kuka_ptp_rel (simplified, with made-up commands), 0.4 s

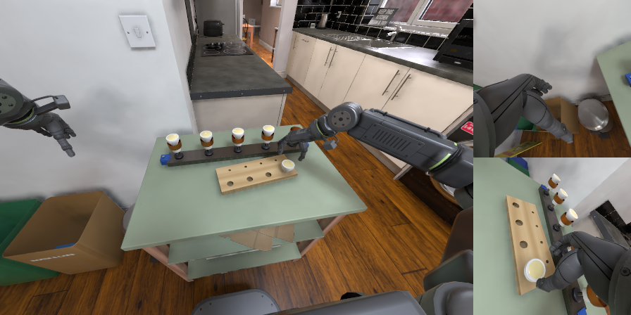R joints 80 71 -77 106 98 -58 -18, 507 -265 104, 0 0 -100, 64 77 0, 57, tips 13 4 104, 20 74 105, 5 74 105, -8 34 55, -18 33 50. L joints 142 66 -132 106 77 -74 66, 527 379 222, 0 0 -100, -88 -48 0, 81, tips 13 10 103, 18 -89 104, 3 -90 105, -11 -90 102, -24 -88 86. Torso joints 599. Base. Head -9 44. Camera 133 -13 492, 70 -11 -70, -15 -99 0

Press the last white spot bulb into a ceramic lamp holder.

R: PTP_REL {A1 -1.52, A2 0.27, A3 -0.26, A4 0.20, A5 -0.66, A6 1.49, A7 -0.44}
R: GRIP(56.7)
L: PTP_REL {A1 0.08, A2 0.06, A3 0.01, A4 0.12, A5 -0.03, A6 -0.08, A7 0.04}
